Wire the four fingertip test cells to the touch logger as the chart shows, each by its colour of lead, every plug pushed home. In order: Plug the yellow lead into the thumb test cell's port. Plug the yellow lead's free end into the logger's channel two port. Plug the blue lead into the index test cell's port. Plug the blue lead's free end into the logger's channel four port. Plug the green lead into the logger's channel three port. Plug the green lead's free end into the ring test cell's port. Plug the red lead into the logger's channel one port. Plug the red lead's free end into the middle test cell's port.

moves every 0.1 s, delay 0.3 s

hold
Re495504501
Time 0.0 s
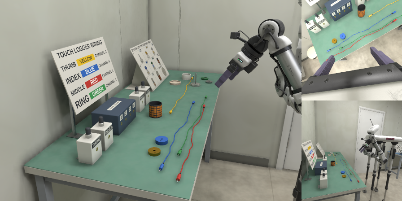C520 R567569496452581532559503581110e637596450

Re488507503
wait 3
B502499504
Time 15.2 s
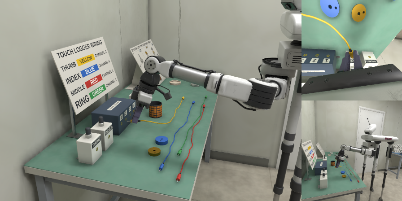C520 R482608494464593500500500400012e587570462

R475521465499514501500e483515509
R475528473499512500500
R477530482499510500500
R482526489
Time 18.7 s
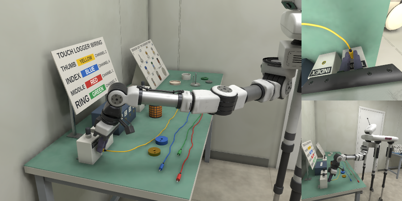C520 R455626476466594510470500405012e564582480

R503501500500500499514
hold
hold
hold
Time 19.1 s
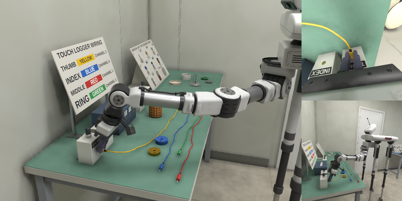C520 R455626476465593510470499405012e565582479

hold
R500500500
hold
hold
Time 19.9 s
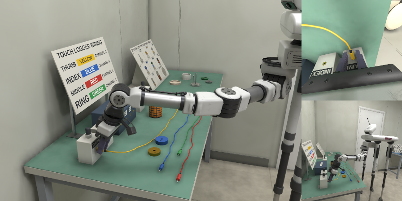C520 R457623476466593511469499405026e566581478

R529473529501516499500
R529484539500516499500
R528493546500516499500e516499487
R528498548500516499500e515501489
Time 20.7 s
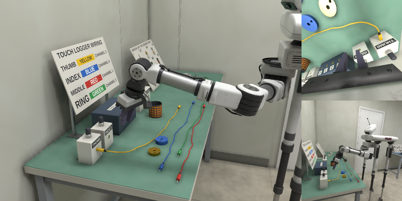C520 R480608505474594523432499427026e580576466

R528500548501516499500e498503501
R528500548501516499500e497503502
R527500548500516500500e494503504
R527500548500516500500e493502505
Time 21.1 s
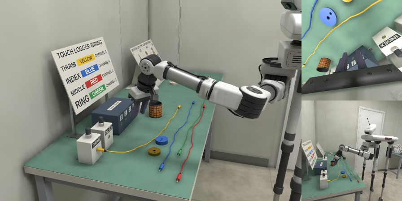C520 R491608523480594528418500442026e580577465

R528501548501516499500e491501507
R528500547501516499500
R527500547500516500500
R527500547500516500500e484499514
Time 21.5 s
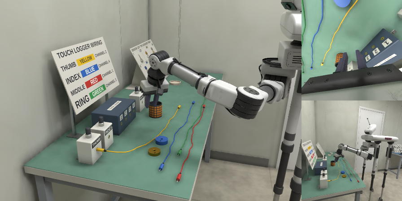C520 R504609544487594532407500464026e577578467

R528500547500516499500e483499515
R528500547500516499500e481500518
R527501547500516500500e480499521
R527502547500516500500e479499524
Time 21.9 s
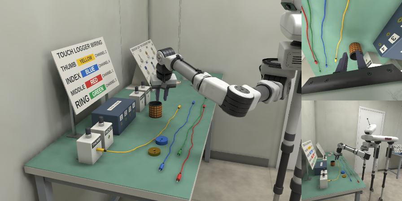C520 R518609567497594534400500490026e571578474

R527507545500516500500e480501524
R526515542500515500500e481506524
R523524536501514500500e484512521
R518529529501513499500
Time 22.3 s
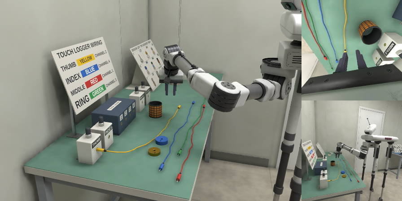C520 R530611586505594533401500514026e562577484

R512526519500509500500
R507520511500505500500
R503511505
hold
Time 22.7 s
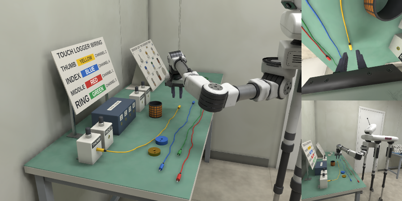C520 R537621597510594532404500530026e556583492

hold
hold
R501507501
R503516503
R503522506e499509502
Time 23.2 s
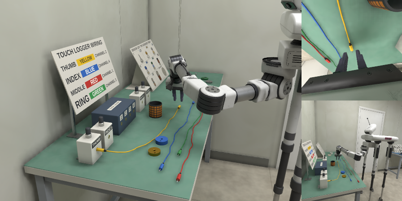C520 R538624598511594532405500531026e555585493

R503522507e498506504
R503517506e498506504
R501511504
R500506502
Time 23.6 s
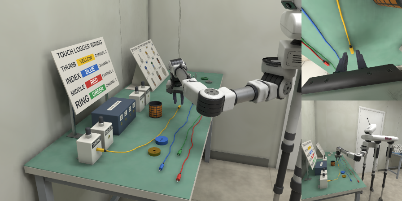C520 R539631600511594532405500531026e555588494

hold
R501502500
hold
hold
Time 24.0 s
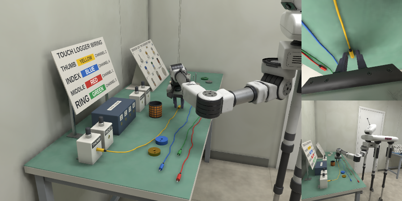C520 R539636601511594532405500531026e554590495

hold
R500500500500500500475
hold
hold
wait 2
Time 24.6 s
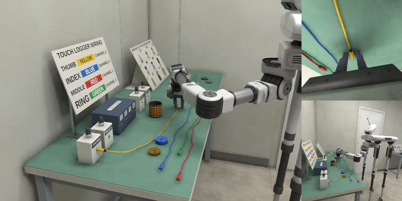C520 R539636601511594532405500531026e554590494

hold
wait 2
R500494500
R500487500500499500500
R499481499500494500500
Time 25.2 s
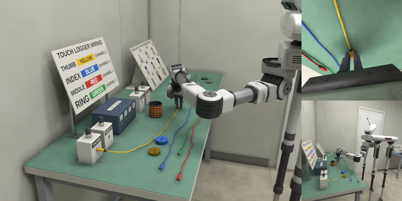C520 R539636601511594532405500531012e554590494

R497478498500490500500
R495476496500487500500
R494475493500486500500e505480492
R493476490500486500500
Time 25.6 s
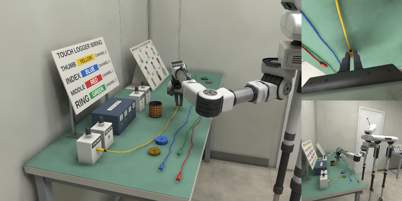C520 R539628601508594533403500523012e555586494

R491478488500486500500
R491482488500488500500
R493488490500491500500
R496494495
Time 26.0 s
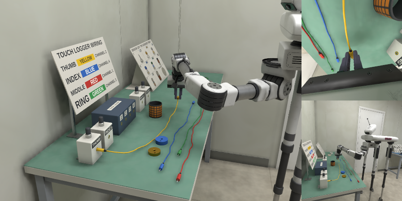C520 R536619598501594534400500504012e557579490

hold
R500500500
hold
R499499498500499500500
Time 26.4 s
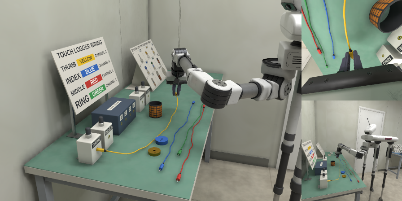C520 R534615594498594534400500494012e558577488

R495495493500495500500
R489491485500491500500
R483488476500486500500e512490485
R478488470500483500500e515489482
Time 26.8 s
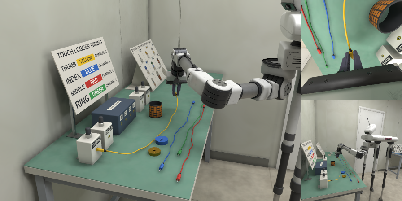C520 R532613592496594534401500489012e559577487

R475490466500481500500e516491482
R475494465500481500500e515495484
R475496465499481500500e515495484
R475498465499481500500e514495486
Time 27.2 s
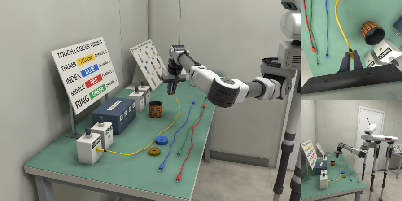C520 R522609579488594532407500463012e565573480

R475500465500481500500e513496488
R475501464500481500500e513497488
R475502464500481501500e511499490
R475503465499481501500e509498492
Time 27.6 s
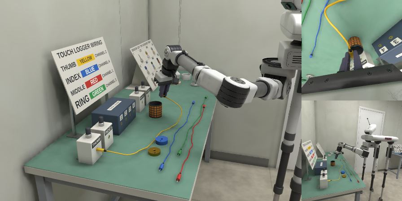C520 R512608566480594528419500441012e571571474

R475506466499482500500e506499495
R473509467500482500500e504499497
R472515471500481500500
R473520475500481500500
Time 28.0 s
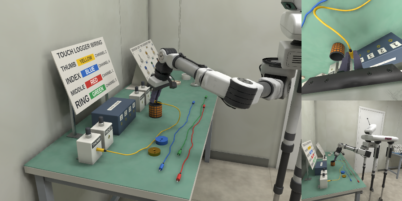C520 R501609551473594521439500421012e575571471

R475525481500483501500
R478526485499486501500
R483523491499492500500e494508504
R487518495e496505503
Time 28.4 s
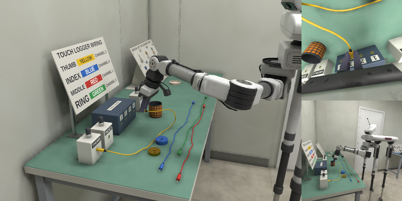C520 R489618540469594513463500407012e574573471

R493510497
hold
hold
hold
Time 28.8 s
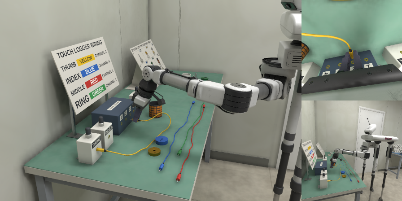C520 R483626537468594510469500405012e572576473

hold
hold
R498500503
R496501506
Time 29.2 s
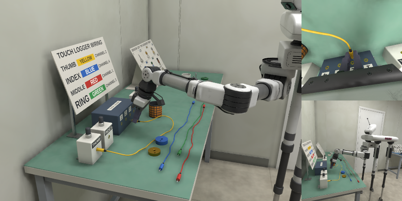C520 R483626537468594510469500405012e572576473

R495501507
R495501506
R494500504
R494500502
R493500502
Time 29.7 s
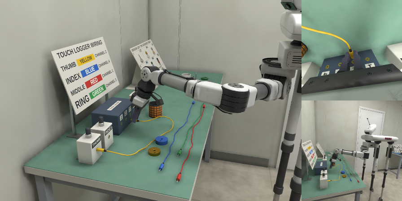C520 R482626539468594510469500405012e569576475

R493500502
R492500502
R491500503500500501500
R491500503
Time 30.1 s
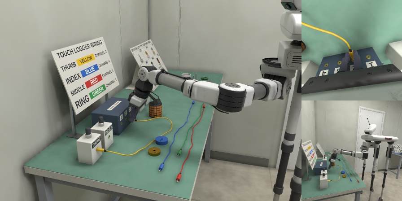C520 R479626540468594510469500405012e567577477

R491500503
R492500502
hold
hold
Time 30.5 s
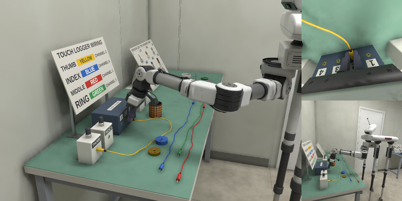C520 R476626541468594510469500405012e565577479

R499500500
R502500499
R503500499
hold
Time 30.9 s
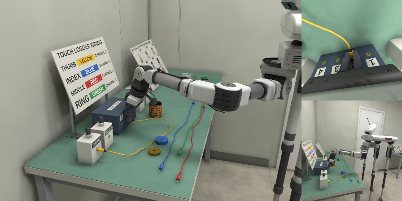C520 R476626541468594510469500405012e565577479

R503500500500500499500
hold
R503500499500500499514
hold
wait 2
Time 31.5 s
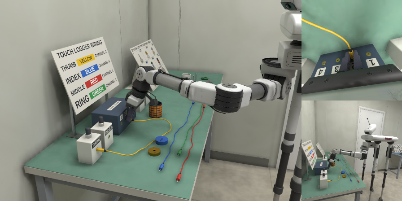C520 R476626541466594510470500405012e566578478

hold
hold
hold
hold
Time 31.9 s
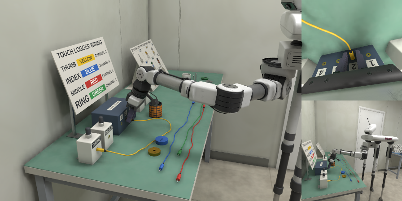C520 R477626541467594510470500405026e567578478

R503489499500499500500e501490500
R507479497500497500500e505484497
R511473491500491500500
R514472486500484500500
R515475480500482500500
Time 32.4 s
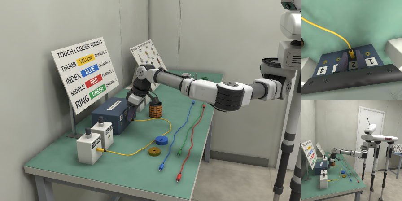C520 R479620540467594509473500404026e568574477

R516480475500482500500
R515487470500481500500e519486487
R514492468500481500500e520488487
R514496466500482500500e519492487
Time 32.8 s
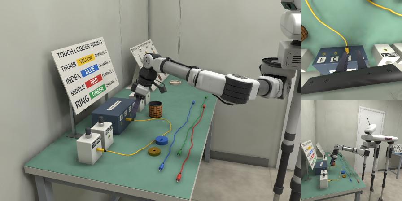C520 R485610530465594500500500400026e573567473

R514499466500482500500e519495487
R514500466500482500500e519495488
R514500465500482500500e519495489
R514500465499482500500
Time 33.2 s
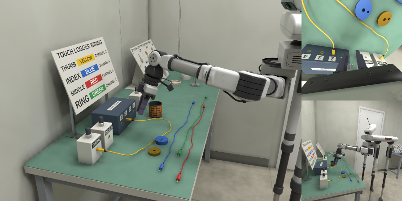C520 R490609517466594491524500403026e582563467

R514500466499482500500
R514500466500482500500
R515500465500481500500
R515501466500482500500e515495494
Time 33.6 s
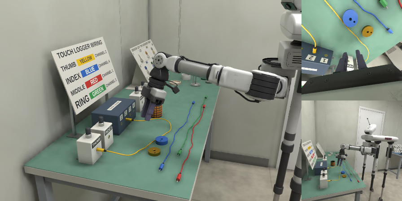C520 R496609502469593482550500413026e590562462

R515502467499482500500e515493495
R514504467499482500500
R514508467500482500500
R514514469500482500500
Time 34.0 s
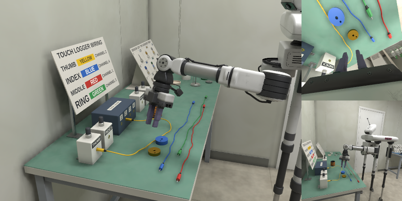C520 R503609487475593474572500431026e597560459

R513518472500482500500
R511521477499483500500e506505496
R510523482499484500500e504505497
R507520487500489500500e501507498
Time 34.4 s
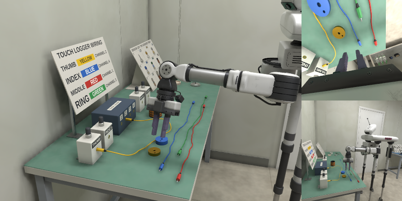C520 R508614474483593468588500453026e602562456

R504516491500494500500
R502509496
hold
hold
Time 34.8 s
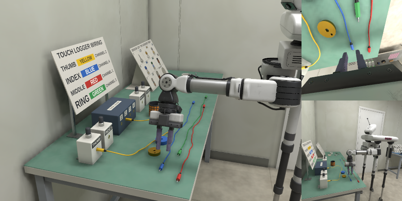C520 R511623467489593465595500469026e603565455

hold
R499507497
R498516495
R497522493
R497522493
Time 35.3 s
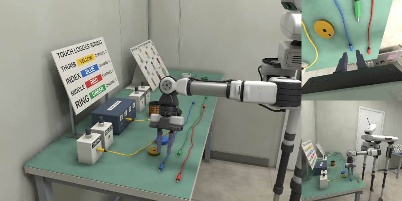C520 R511624467489593465595500469026e603566455

R498518494e499507499
R498511496
R499506497
R499504499
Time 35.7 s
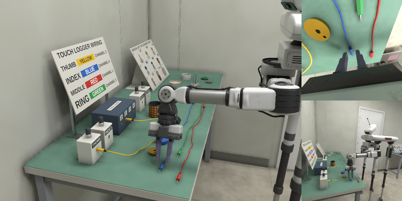C520 R510633464489593465595500469026e602571454

hold
R500500500
hold
hold
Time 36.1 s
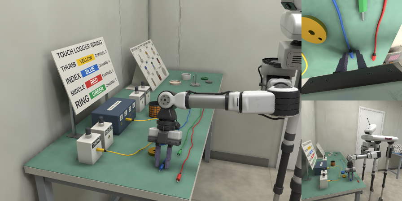C520 R510636463489593465595500469026e602572454

R500500500500500500474
hold
hold
hold
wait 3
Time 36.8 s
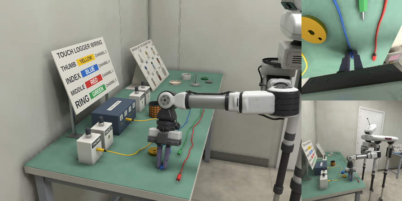C520 R510636463489593465595500469012e602572454

hold
R500494500
R500487501500501500500
R499481501500506500500
R497478502500510500500
R495476504500513500500e505487501
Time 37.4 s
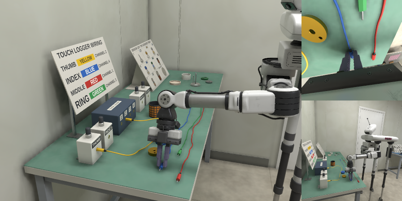C520 R510633463489593465595500468012e602571454

R493476506500514500500e503486502
R491476508500514500500
R489478510500513500500
R489482510500512500500
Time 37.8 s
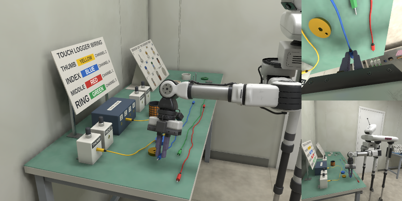C520 R508623465482593468587500452012e604566455

R492487508500509500500
R495493504500505500500
hold
hold
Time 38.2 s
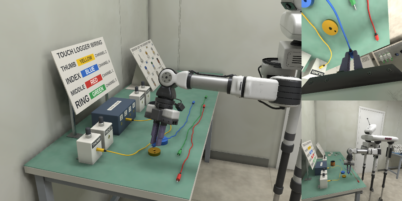C520 R504615469477593471578500437012e603564456

hold
R496499503500504500500
R491498507500509500500
R487496511500514500500
R484495514500517500500e492500503
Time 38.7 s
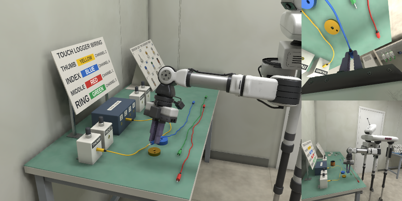C520 R503614469477593472576500435012e602564456

R482495515500519500500e490500504
R482496515500519500500e491504503
R482497515500519500500e491505503
R483498515500518500500
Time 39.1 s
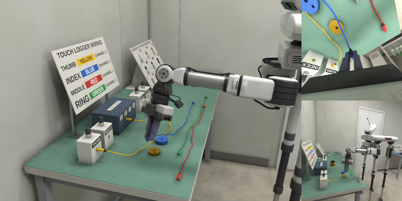C520 R496612475471593479557499418012e599564457

R482500515500518500500
R482502514500519501500
R482504514500519501500
R483506513500518500500
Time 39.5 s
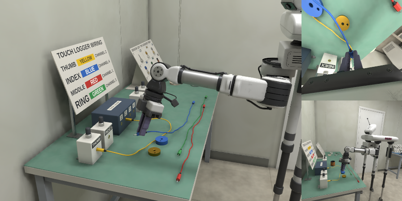C520 R489612481466593487535499406012e593567459

R483508513500518500500e486509506
R484510513500519500500e487508506
R485511511500519500500
R485513511500518500500
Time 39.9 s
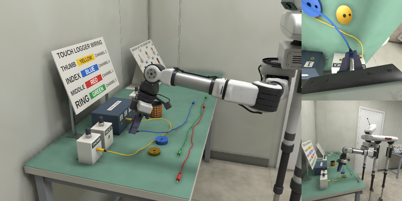C520 R482614487464593497508499400012e588572461

R486515510500516500500
R487515509500514500500
R488515507500508500500
R489515506500503500500
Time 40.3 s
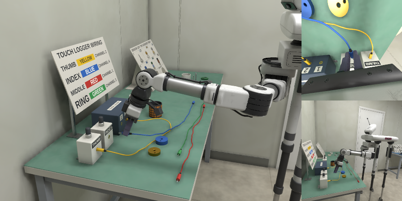C520 R474620493465593508477500403012e582577464

R493509504
R497503501
hold
hold
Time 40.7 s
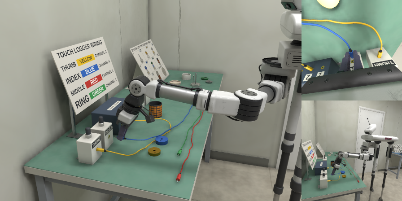C520 R470625496466593511469500405012e578581467

hold
hold
R498500503
R495500506e496496504
R493500506
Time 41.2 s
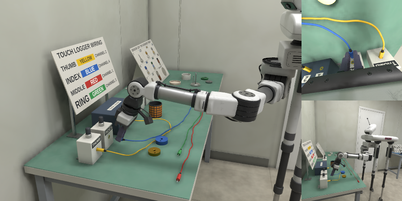C520 R470626496466593511469500405012e577581467

R493500505
R494500503
R494500503
R493500502
